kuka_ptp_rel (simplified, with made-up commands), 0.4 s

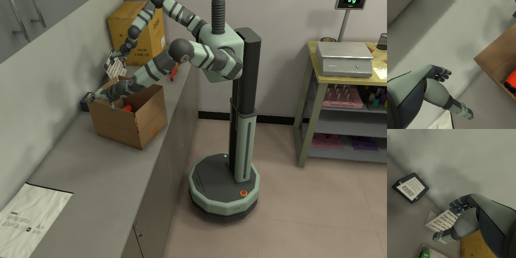R joints 132 31 25 101 52 19 1, 571 -361 1059, 7 -18 -98, 84 -52 16, 68, tips 12 -1 104, 18 79 106, 3 79 105, -11 80 102. L joints 130 20 11 83 -24 -8 -37, 658 141 1130, 24 -30 -92, -77 52 -37, 81, tips 12 11 103, 18 -90 104, 3 -89 105, -11 -90 102. Torso joints 822. Base. Camera 507 1332 1895, -17 -75 -64, -97 26 -4

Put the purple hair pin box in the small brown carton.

R: PTP_REL {A1 0.72, A2 13.45, A3 -9.09, A4 -1.90, A5 -13.33, A6 3.40, A7 -18.11}
R: GRIP(67.5)
L: PTP_REL {A1 -0.06, A2 0.01, A3 0.00, A4 -0.06, A5 -0.02, A6 -0.02, A7 -0.01}
